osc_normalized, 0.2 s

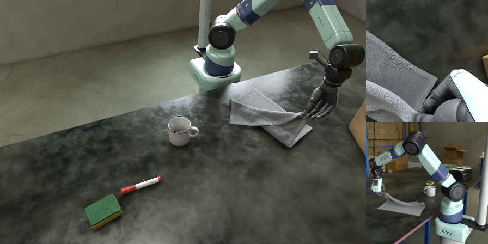R 518 93 105, 14 -66 -74, -15 72 -68, 0, tips 14 36 126, 18 50 125, 4 48 125, -13 47 121, -27 49 109. Camera 1011 -604 803, -64 27 -72, 38 92 0

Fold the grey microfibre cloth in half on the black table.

[0.000, 0.010, -0.003, -0.008, -0.012, 0.002, 1.00, 0.000, 0.000, 0.000, 0.000, 0.000, 0.000, 0.000, 0.000, 0.000, 0.000, 0.000, 0.000, 0.000, 0.000, 0.000]
